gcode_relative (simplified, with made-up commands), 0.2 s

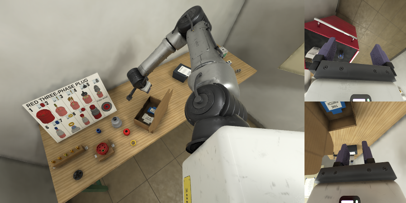R 255 -582 229, -16 -35 -92, 90 -43 0, 36. L 397 356 389, 11 -10 -99, -55 -84 2, 94. Base. Head -85 57. Camera 166 -69 895, 5 -54 -84, -100 -9 0

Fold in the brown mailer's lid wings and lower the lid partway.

M100 (base) 10.7 -14.0 -3.0
